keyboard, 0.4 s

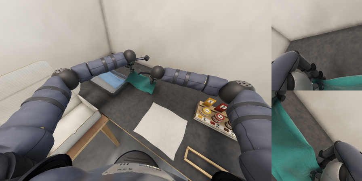R 120 490 493, 1 100 6, 18 -6 98, 0, tips 16 42 123, 23 55 125, 6 54 124, -10 43 56, -22 42 51. L -30 443 572, -1 100 7, 9 7 -99, 0, tips 14 -38 124, 25 -48 125, 6 -50 125, -10 -43 56, -22 -42 51. Base. Head 5 50. Camera 1436, 0 77 64, 100 0 0

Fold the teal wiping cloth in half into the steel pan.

R> a9 r28 s13 i1 q4 thumb 0 1 0 index 0 -1 -1 L> a6 r5 w1 i1 q5
